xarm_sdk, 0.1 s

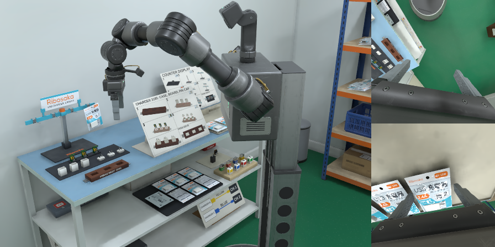R -48 -788 831, -16 19 -97, -76 -65 0, 100. L 545 203 1232, 0 0 -100, 0 100 0, 110. Base. Camera 350 1510 1703, -3 -93 -38, -100 4 -2
right.set_servo_cartesian([-47.6, -787.8, 831.4, 179.9, 14.3, -49.2])
right.set_gripper_position(770)
left.set_servo_cartesian([545.2, 203.4, 1231.9, -180.0, 0.0, 180.0])
left.set_gripper_position(850)
base.move(0.0, 0.0, 0.0)

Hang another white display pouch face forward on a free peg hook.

right.set_servo_cartesian([-47.4, -784.0, 823.1, 180.1, 14.8, -49.2])
left.set_servo_cartesian([545.1, 203.8, 1231.9, -180.0, 0.0, 180.0])
base.move(0.3, 0.0, 0.0)
